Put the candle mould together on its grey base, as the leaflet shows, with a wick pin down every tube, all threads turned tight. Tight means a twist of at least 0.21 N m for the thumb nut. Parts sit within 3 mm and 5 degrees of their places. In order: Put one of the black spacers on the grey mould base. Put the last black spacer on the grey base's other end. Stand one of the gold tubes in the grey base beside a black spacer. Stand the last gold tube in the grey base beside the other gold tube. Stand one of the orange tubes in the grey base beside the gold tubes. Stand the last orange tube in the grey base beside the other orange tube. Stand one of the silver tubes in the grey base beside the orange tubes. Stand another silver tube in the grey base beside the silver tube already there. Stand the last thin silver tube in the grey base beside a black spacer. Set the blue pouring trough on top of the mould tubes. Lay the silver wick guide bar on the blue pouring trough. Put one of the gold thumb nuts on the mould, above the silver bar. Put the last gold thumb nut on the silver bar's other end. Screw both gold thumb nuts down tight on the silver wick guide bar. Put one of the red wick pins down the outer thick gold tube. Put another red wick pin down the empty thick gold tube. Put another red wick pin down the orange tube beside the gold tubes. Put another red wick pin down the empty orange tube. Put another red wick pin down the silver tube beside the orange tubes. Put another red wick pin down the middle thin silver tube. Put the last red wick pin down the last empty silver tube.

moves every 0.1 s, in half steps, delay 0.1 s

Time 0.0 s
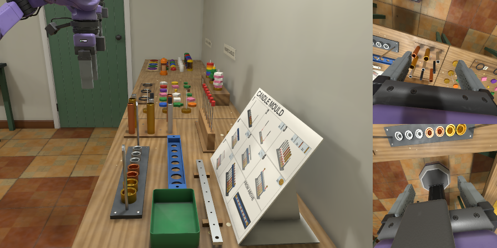C521 R432545454500600500516500401094e388476383 L408527562500600500483500599094e329493580

hold
R503498492500502500500
R511496482500508500500
R528494460500516500500
R542490435500526500500
R557488411500534500500
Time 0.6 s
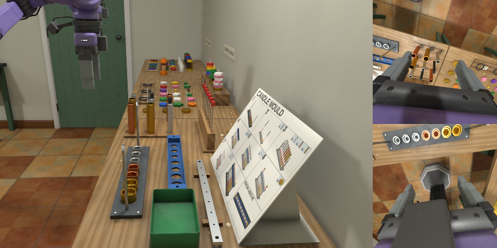C521 R435544449500600500510500400094e387476382 L408527562500600500483500599094e329493580

R565484398500540500500
R570484393500544500500
R570482393500544500500
R572482393498544500500e496506479
R573484391498544500500e501506486
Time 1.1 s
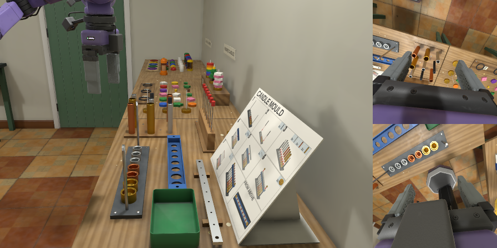C521 R450540426500600501477501403094e386478372 L408527561500600500483500599094e329493580

R573486391498544500500e506510491
R571490391500544500500e511516494
R568496395500542500500
R565504402498540500500
R550514424498530500500
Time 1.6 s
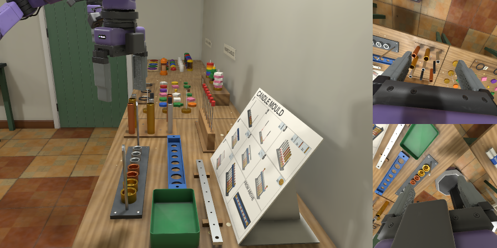C521 R466538400500600501445501416094e388482370 L408527561500600500483500599094e329493580

R533520451498520500500
R516518477
R505510493498504498500
hold
hold
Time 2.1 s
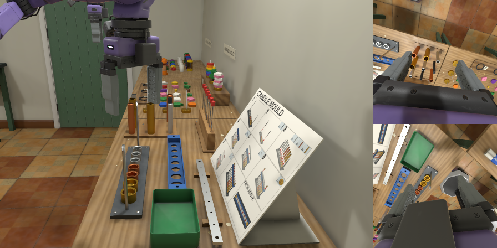C521 R472541392500600500435500424094e391486370 L408527561500600500483500599094e329493580

hold
hold
B500500496
B500500486
B500500471
R499500494 L501498496 B500500457
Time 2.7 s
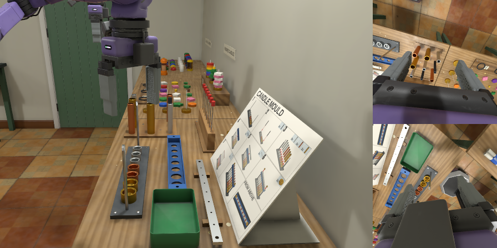C521 R471541390500600500434500425094e390486368 L409527560500600500485500599094e331493580

B500500445
L501498492 B500500436
R499500496 B500500430
L500500498 B500500427
B500500427
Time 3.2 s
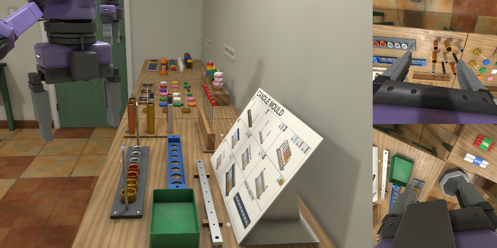C521 R454541356500600500420500440094e370486353 L430527536500600500506500600094e357493572

B500500429
B500500434
B500500442
B500500453
L499500504 B500500465
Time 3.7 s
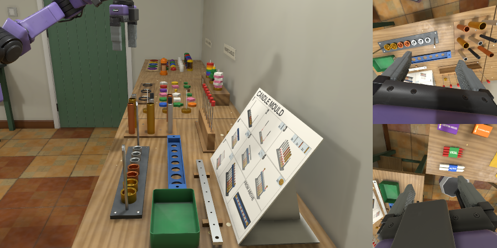C521 R425541322500600500407500463094e343486341 L447527503500600500531500595094e386493556

R501498504 B500500479
R503500505 L499500506 B502500493
R505500505 B509500500
B522500501
R506502499 B536500500
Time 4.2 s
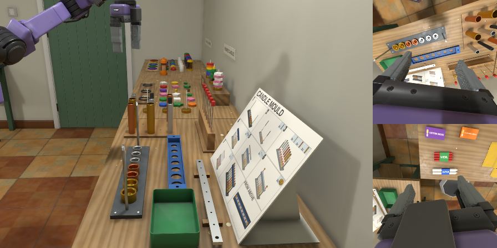C521 R416541315500600500405500469094e336486338 L451526493500600500537500593094e394493550

B548500500
B556500499
B561500499
B562500499
B559500500
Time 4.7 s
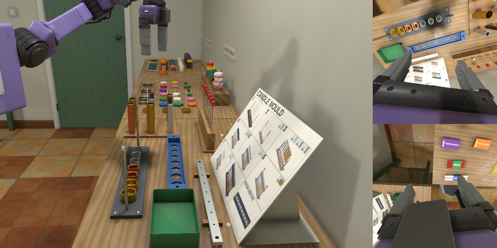C521 R441542305500600500405500469094e360486329 L476527483500600500538500593094e418493540

B552500500
B543500499
B532500499
B518500500
L491496504 B506500503
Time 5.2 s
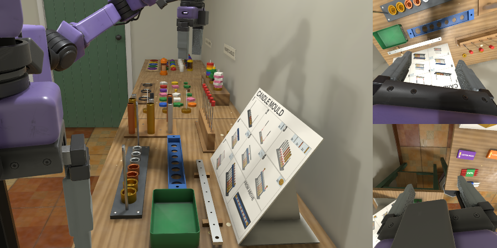C521 R466542294500600500405500470094e384486319 L501527472500600500538500593094e442493530

B500500512
B499500526
R501500504 L499500504 B499500540
R508502503 B500500552
B500500562
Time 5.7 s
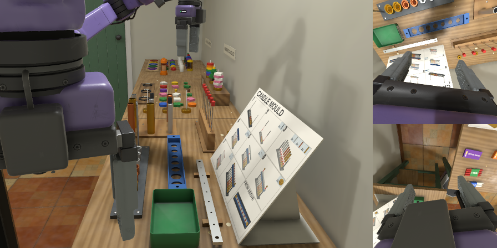C521 R475541302500600500407500463094e393486320 L497526482500600500531500595094e437493535

R501498504 L499500504 B500500569
B500500573
R498498502 L495498503 B500500575
B500500573
B500500569
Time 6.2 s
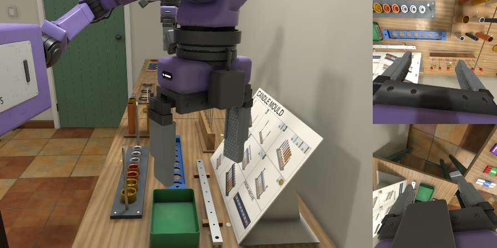C521 R505541336500600500419500441094e421486333 L480527516500600500506500600094e407493552

B500500562
B500500553
B500500541
L501498496 B500500527
R499500496 B500500513
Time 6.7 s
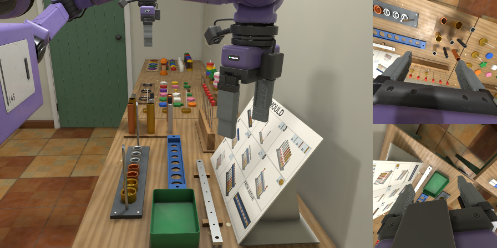C521 R522541370500600500434500425094e441486349 L459527541500600500484500599094e380494559

R499500494 L505500495
L503500494
hold
R500500500
hold
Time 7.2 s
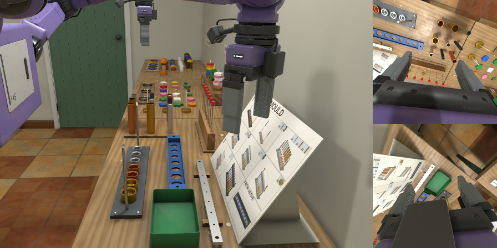C521 R524541373500600500436500423094e443486350 L457527542500600500482500598094e378493559

hold
hold
L505510505500504500496
L514524513500510500486
L529548528500520500500
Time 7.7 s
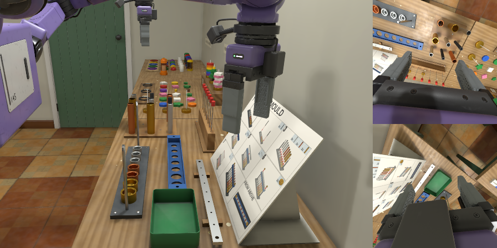C521 R524541373500600500436500423094e443486350 L457527542500600500483500598090e378493560

L541568540500528500487
L552586550500534500500
L557594553500538500488
L559602555500540498500
L557604553500538498490e546546502
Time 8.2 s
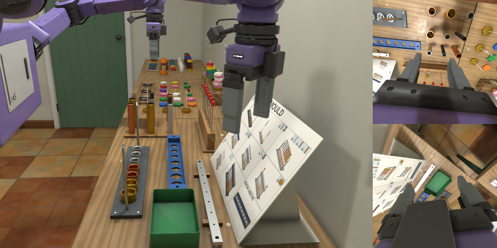C521 R524541373500600500436500423094e443486350 L467543551499600499505501600055e385500561

L552610550500534498500
L545612543502530498497
L535612533502524498500
L525604521500516498500
L512582510500510498500
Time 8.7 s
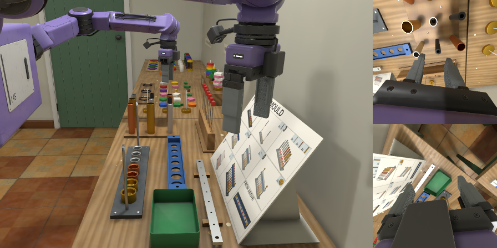C521 R524541373500600500436500423094e443486350 L478568562499600500530500595042e395509560

L505554505
L502528502
L500510500
hold
hold
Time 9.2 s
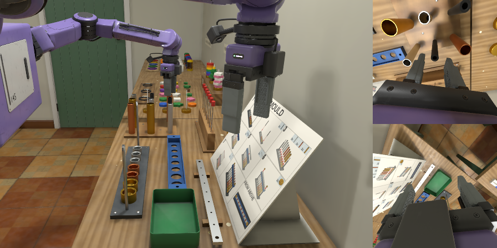C521 R524541373500600500436500423094e443486350 L480580563500600500535500594042e397513560

hold
L500510500
L500522500e500514502
L498540500
L500552500500500500486
L500550500
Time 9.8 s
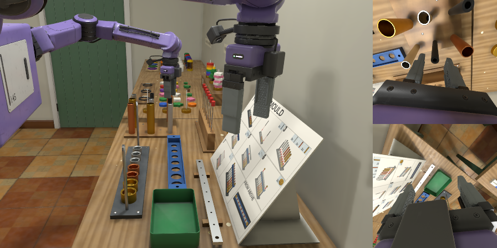C521 R524541373500600500436500423094e443486350 L480584563500600500534500594042e397515560

L500538500
L500518500
hold
hold
hold
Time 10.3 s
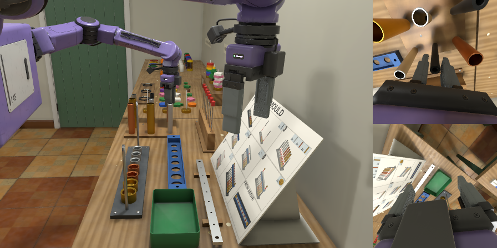C521 R524541373500600500436500423094e443486350 L480592563500600500534500594028e399517560

L500500500500500500480
hold
hold
hold
L500494500
L500482500
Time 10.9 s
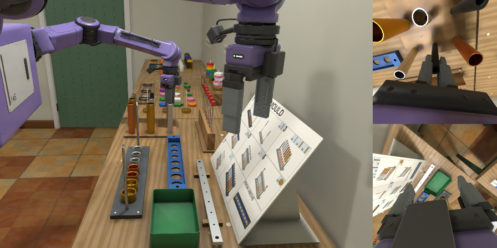C521 R524541373500600500436500423094e443486350 L480592563500600500534500594016e399517560

L500456500
L498428498
L499402494e488470500
L498388487e488468498
L496382475e489466496
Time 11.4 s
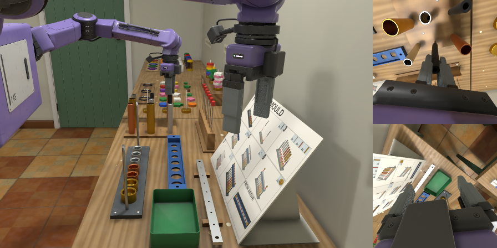C521 R524541373500600500436500423094e443486350 L480577563500600500534500594016e397513560

L495384458500502500500
L493392438500504500500
L490406419500506502500
L487422404500508502500
L487436394500508502500
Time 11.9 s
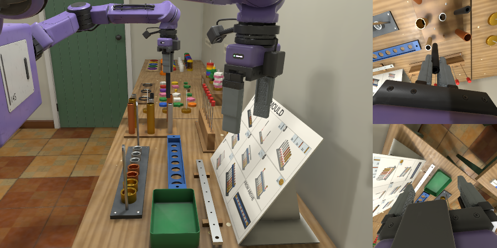C521 R524541373500600500436500423094e443486350 L478553550500600500537500593016e395504559

L486450386500508500500e507468483
L485462379500508500500
L484472377500510502500
L484476375500510502500
L484480375498510500500e524470468
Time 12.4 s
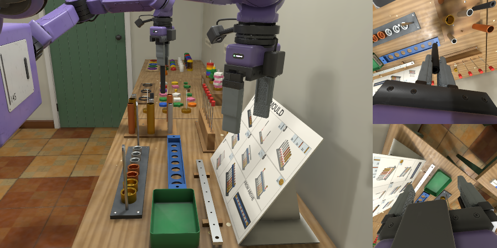C521 R524541373500600500436500423094e443486350 L475542524500600501543499590016e396495554

L484480375498510500500e526472466
L484482377498510500500e530472461
L484480377498508500500e533466453
L484480375498508500500e534466447
L484480375500508500500e535466441
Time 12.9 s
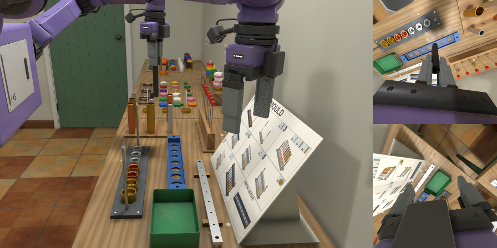C521 R524541373500600500436500423094e443486350 L471538495500600500550500587016e403488545

L484480375500510500500e534468435
L484480377500510500500e533470431
L484480377498510500500e532474426
L484480377498508500500e530476422
L486480377498508500500e529478418
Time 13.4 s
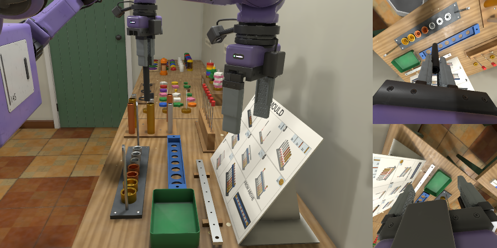C521 R524541373500600500436500423094e443486350 L467533466500600501556499583016e410480530

L486478377498510500500e528482414
L486480377498510500500e525486409
L484482377498510500500e521490406
L484486377498508500500e518494402
L484488375498508500500e515500397
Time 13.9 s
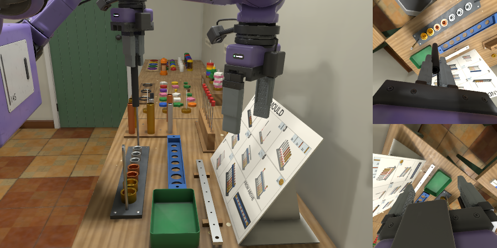C521 R524541373500600500436500423094e443486350 L464529437500600500562500578016e416476509

L487500382500508500500e514510401
L487514394500508498500e512516411
L492526423498506500500
L495532460498504500500
L500526490
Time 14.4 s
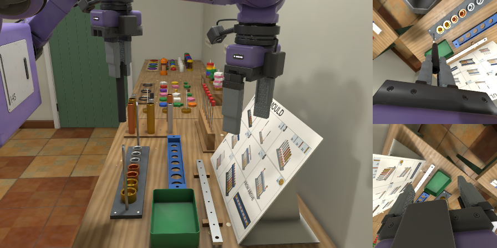C521 R524541373500600500436500423094e443486350 L460531413499600501567500575016e419478487

hold
L501504504
hold
hold
hold
